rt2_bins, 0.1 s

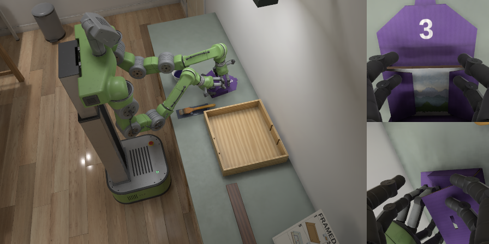R 622 -27 83, 73 8 -68, -67 29 -69, 60, tips 18 -38 147, 18 38 147, -18 33 146, -18 -38 147. L 680 66 37, 14 2 -99, 7 -100 -1, 80, tips 18 48 147, 18 -48 147, -18 -47 146, -18 47 147. Base. Camera 197 -1199 1429, 10 59 -80, 97 -25 -7

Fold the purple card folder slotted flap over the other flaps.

0 129 128 125 130 127 127 134 128 128 128 128 128 128 128 129 127 128 128 128 129 128 131 128 128 128 93 128 128 128 128 128 128 128 128 128 128 128 128 128 128 128
